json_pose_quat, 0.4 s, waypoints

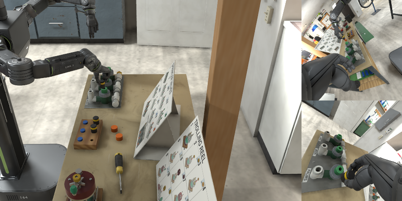R 547 -185 151, -1 -1 -100, 58 81 -1, 21, tips 12 22 104, 20 55 105, 5 56 105, -9 35 47, -18 35 43. L 443 281 203, 1 0 -100, -26 97 0, 31, tips 13 -17 105, 20 -61 105, 6 -61 105, -9 -34 55, -18 -32 50. Base. Camera 745 -1588 995, 3 82 -56, 100 -3 1
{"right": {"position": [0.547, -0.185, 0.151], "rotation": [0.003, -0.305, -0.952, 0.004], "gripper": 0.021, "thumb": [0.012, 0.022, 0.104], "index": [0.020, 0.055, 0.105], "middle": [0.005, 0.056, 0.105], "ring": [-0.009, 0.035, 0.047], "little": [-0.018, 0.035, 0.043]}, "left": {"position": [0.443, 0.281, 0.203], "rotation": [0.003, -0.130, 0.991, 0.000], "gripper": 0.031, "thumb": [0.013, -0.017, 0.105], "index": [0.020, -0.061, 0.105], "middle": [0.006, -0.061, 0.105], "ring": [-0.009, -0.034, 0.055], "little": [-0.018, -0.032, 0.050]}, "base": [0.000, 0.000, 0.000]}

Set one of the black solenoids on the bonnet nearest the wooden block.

{"right": {"position": [0.550, -0.146, 0.135], "rotation": [0.001, -0.296, -0.955, 0.001], "gripper": 0.006, "thumb": [0.014, 0.040, 0.099], "index": [0.018, 0.045, 0.102], "middle": [0.005, 0.049, 0.102], "ring": [-0.008, 0.035, 0.048]}, "left": {"middle": [0.005, -0.061, 0.105]}}
